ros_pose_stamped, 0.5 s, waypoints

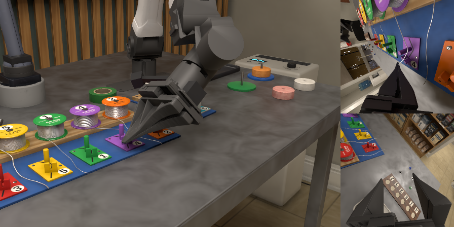R 308 -363 115, 64 48 -60, 77 -38 51, 75. L 362 16 30, 3 -81 -58, 30 56 -77, 0. Camera 833 -338 300, -68 64 -36, 68 73 1
right_pose: {position: {x: 0.3082, y: -0.3633, z: 0.1150}, orientation: {x: 0.701, y: 0.556, z: 0.447, w: 0.008}}
right_gripper: {position: 0.0750}
left_pose: {position: {x: 0.3617, y: 0.0162, z: 0.0298}, orientation: {x: 0.126, y: 0.880, z: -0.450, w: 0.082}}
left_gripper: {position: 0.0000}

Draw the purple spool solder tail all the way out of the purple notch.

left_pose: {position: {x: 0.3552, y: 0.0086, z: 0.0845}, orientation: {x: 0.067, y: 0.885, z: -0.446, w: 0.114}}
